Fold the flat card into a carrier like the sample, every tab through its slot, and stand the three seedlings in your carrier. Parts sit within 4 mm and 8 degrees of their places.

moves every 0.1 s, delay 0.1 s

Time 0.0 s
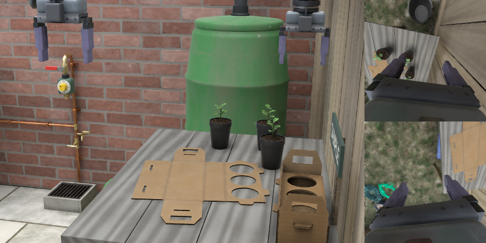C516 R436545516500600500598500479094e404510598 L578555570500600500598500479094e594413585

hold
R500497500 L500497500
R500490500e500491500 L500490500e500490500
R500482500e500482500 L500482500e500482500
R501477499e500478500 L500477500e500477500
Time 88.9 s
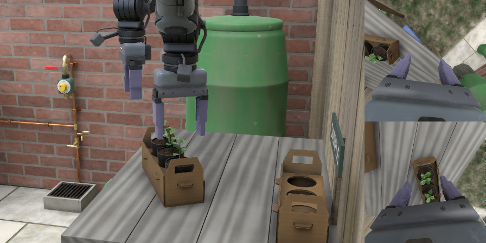C516 R499574483500600500404500472075e495473406 L468572552500600500472500596072e458488635

R500474500
R500486500
hold
hold
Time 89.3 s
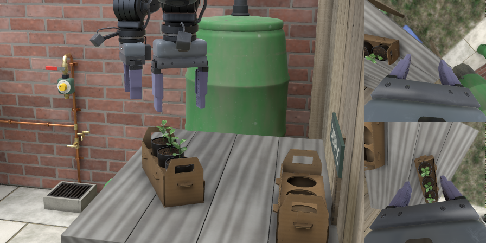C516 R499562483500600500404500472075e496468402 L468572552500600500472500596072e458489635

hold
hold
hold
hold
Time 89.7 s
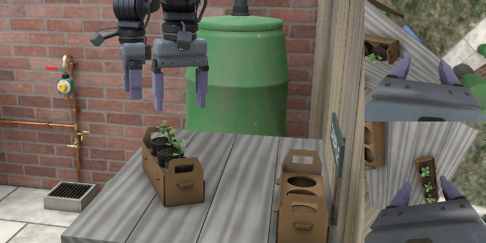C516 R499562483500600500404500472075e496468402 L468572552500600500472500596072e458489635

hold
hold
hold
hold
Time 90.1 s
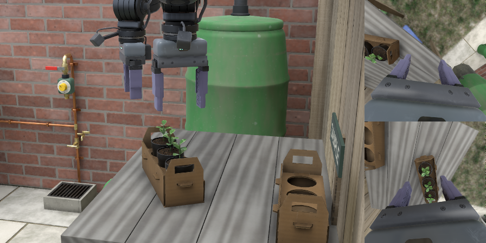C516 R499562483500600500404500472075e496468402 L468572552500600500472500596072e458489634

done
